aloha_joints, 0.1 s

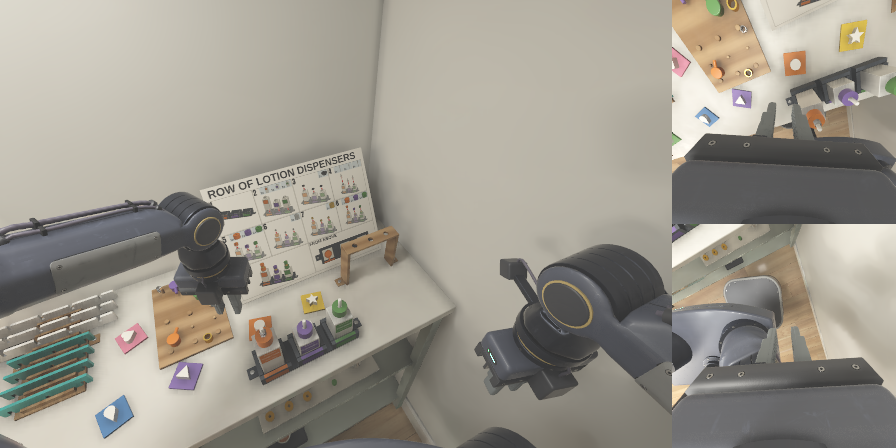R joints -14 -37 -3 132 -21 89 14, 169 -270 240, 0 0 -100, 0 -100 0, 20. L joints 11 23 39 107 -35 68 35, 401 131 175, 0 0 -100, -16 -99 0, 22. Torso joints 529. Base. Camera 52 -15 697, 71 -13 -69, -17 -98 0
[0.195, 0.403, 0.677, 1.875, -0.606, 1.188, 0.603, 0.20, -0.251, -0.639, -0.049, 2.301, -0.372, 1.558, 0.238, 0.18, 0.529, 0.000, 0.000, 0.000]

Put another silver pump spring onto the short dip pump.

[0.250, 0.454, 0.606, 1.815, -0.651, 1.159, 0.583, 0.20, -0.251, -0.638, -0.049, 2.301, -0.372, 1.557, 0.238, 0.18, 0.529, 0.000, 0.000, 0.000]
